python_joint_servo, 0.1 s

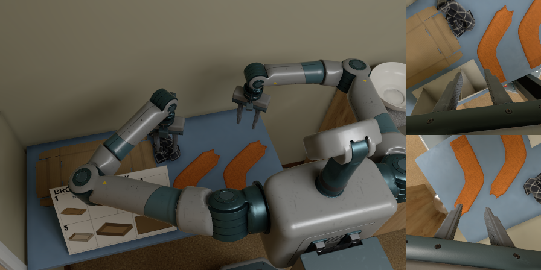R joints 83 16 -86 103 -96 93 -58, 547 5 309, -1 0 -100, 58 81 -1, 50. L joints 59 57 -58 120 78 -103 38, 510 327 299, 0 1 -100, -33 -94 -1, 50. Torso joints 891. Base. Camera -306 437 1550, 55 -17 -82, -24 -97 4
right.servo_j([1.441, 0.286, -1.503, 1.790, -1.680, 1.631, -1.020])
right.gripper.move(0.050)
left.servo_j([1.035, 0.995, -1.004, 2.100, 1.367, -1.803, 0.661])
left.gripper.move(0.050)
torso.move(0.891)
base.move(0.000, 0.000, 0.000)

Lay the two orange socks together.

right.servo_j([1.404, 0.263, -1.519, 1.751, -1.731, 1.609, -0.845])
left.servo_j([1.078, 0.947, -1.083, 2.141, 1.367, -1.783, 0.621])
